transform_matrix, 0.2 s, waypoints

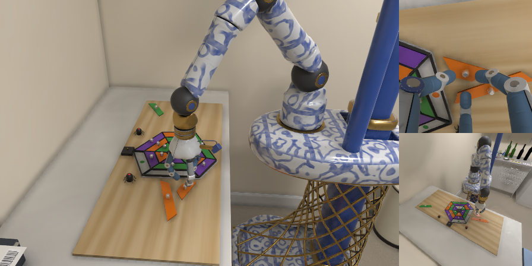R 429 230 61, 0 -1 -100, 59 81 -1, 33, tips 0 -25 146, 21 12 147, -21 13 147. Base. Camera 348 993 675, 5 -86 -51, -100 -7 2
matrix: -0.809 0.588 0.000 0.429 0.588 0.809 -0.010 0.230 -0.006 -0.008 -1.000 0.061; gripper: 0.033; thumb: 0.000 -0.025 0.146; index: 0.021 0.012 0.147; middle: -0.021 0.013 0.147
base: 0.000 0.000 0.000

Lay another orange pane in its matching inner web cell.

matrix: -0.819 0.574 0.004 0.430 0.574 0.819 -0.010 0.228 -0.009 -0.006 -1.000 0.040; gripper: 0.020; thumb: 0.000 -0.018 0.146; index: 0.014 0.008 0.146; middle: -0.014 0.009 0.147
